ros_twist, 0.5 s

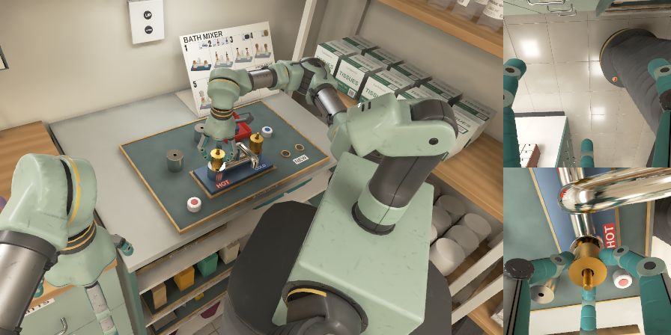R 436 -284 121, 0 0 -100, -36 93 0, 34, tips 0 -25 145, 24 10 145, -20 14 145. L 380 247 270, 0 0 -100, 0 -100 0, 142, tips 0 82 147, 71 -41 147, -71 -41 147. Base. Camera 115 401 818, 21 -69 -69, -90 -42 14

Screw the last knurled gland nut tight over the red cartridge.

right_twist: {linear: {x: 0.001, y: 0.000, z: 0.000}, angular: {x: 0.01, y: 0.00, z: -0.24}}
right_gripper: {position: 0.020}
right_thumb: {thumb_x: 0.000, thumb_y: 0.000, thumb_z: 0.000}
right_index: {index_x: -0.002, index_y: 0.002, index_z: -0.002}
right_middle: {middle_x: -0.001, middle_y: -0.002, middle_z: 0.000}
left_twist: {linear: {x: 0.000, y: 0.000, z: 0.000}, angular: {x: 0.00, y: 0.00, z: 0.00}}
left_gripper: {position: 0.142}
left_thumb: {thumb_x: 0.000, thumb_y: 0.000, thumb_z: 0.000}
left_index: {index_x: 0.000, index_y: 0.000, index_z: 0.000}
left_middle: {middle_x: 0.000, middle_y: 0.000, middle_z: 0.000}
cmd_vel: {linear: {x: 0.000, y: 0.000}, angular: {z: 0.000}}
